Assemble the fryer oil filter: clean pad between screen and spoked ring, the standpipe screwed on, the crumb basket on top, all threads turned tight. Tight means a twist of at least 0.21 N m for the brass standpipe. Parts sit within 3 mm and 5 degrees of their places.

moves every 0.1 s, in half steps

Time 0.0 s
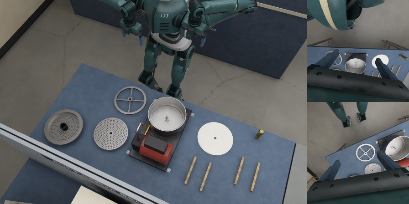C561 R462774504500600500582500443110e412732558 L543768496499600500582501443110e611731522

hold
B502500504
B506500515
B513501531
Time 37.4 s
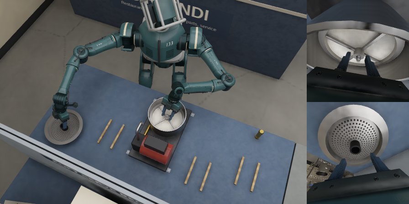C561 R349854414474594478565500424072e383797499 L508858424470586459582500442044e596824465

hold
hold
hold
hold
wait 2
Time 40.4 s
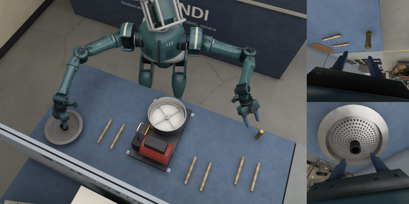C561 R349854414474594478565500424072e383797499 L631836402537573443584500555059e631813504

L586538487495472496500
L558532492497482497500
L532520495499490497500
L511508498
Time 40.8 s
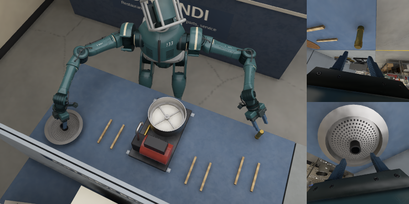C561 R349854414474594478565500424072e383797499 L642842401546571447576500565059e630815503

hold
hold
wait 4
L499500497
hold
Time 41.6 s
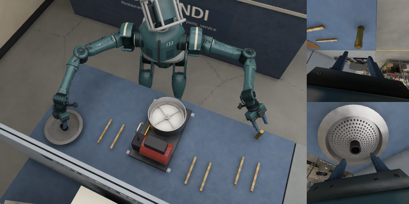C561 R349854414474594478565500424072e383797499 L642842401546571447576500565059e630815503

hold
hold
L513512481
L523526466498500499500e491502478
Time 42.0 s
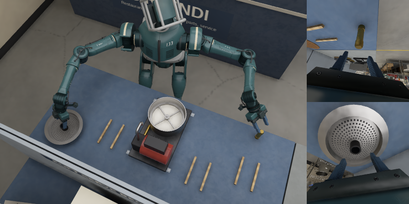C561 R349854414474594478565500424072e383797499 L644844398546571446576500565059e630815502

L521540465
L516542474
L509546486
L503546497
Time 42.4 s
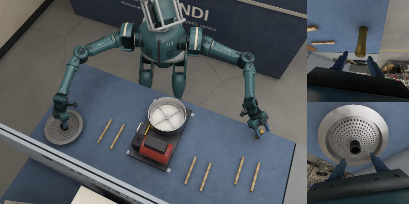C561 R349854414474594478565500424072e383797499 L647853393546571446576500565059e628817498

L500542500
L500536500
L500522500
hold
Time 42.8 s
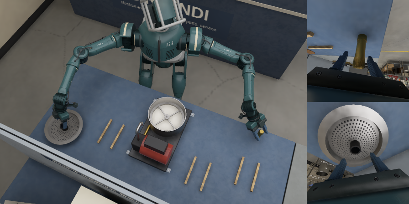C561 R349854414474594478565500424072e383797499 L647859393546571446576500565059e627818498

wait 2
L500500500500500500460
L500500500500500500460
L500500500500500500460
L500500500500500500462
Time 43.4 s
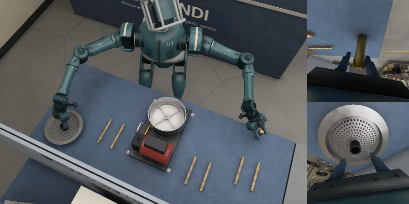C561 R349854414474594478565500424072e383797499 L647859393546571446576500565039e628818498

hold
hold
hold
hold
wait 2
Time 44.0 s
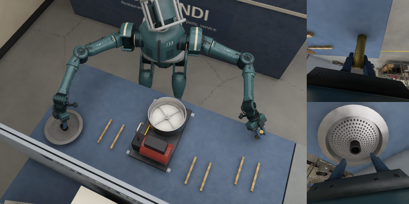C561 R349854414474594478565500424072e383797499 L647859393546571446576500565028e628818498

L496474500
L487446501500502500500
L457436507499508502500
L420444515499516502500
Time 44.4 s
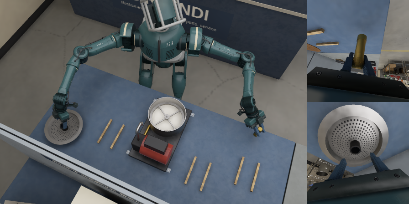C561 R349854414474594478565500424072e383797499 L640849394543571444579500561028e628817499

L397452519500522500500
L386456520500524500500
L384460521500524500500
L384460521500524500500
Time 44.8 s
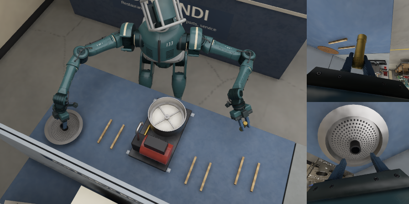C561 R349854414474594478565500424072e383797499 L616840399533570437588500547028e629815501

L384460521500524500500
L382462520499524502500
L381462522501524503500
L381462522502526501500e485492467
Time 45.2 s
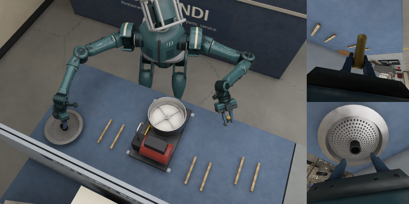C561 R349854414474594478565500424072e383797499 L591832403521571433595500530028e627814497

L381464522500526500500e479490460
L381470522500524500500e474492454
L378476523500524500500
L378480523500524500500
